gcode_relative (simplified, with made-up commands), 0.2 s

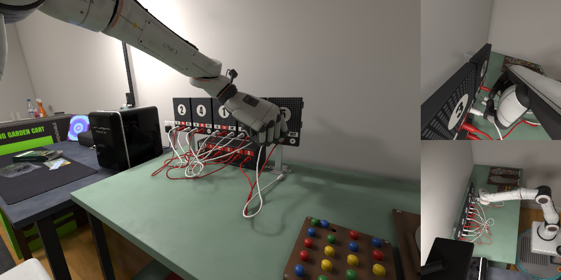R 723 -167 898, 40 -3 -92, -3 -100 2, 0, tips 24 52 155, 26 77 157, 9 64 89, -14 61 80, -31 59 72. Base. Camera 131 -386 1097, 77 58 -28, 59 -81 -6

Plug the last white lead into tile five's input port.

G91 G1 X0.0 Y0.0 Z0.0 A0.0 B0.0 C0.0 S0.2
M100 (thumb) 0.0 -1.0 0.0
M100 (middle) 0.0 0.0 1.1
M100 (little) 0.4 -1.0 0.9
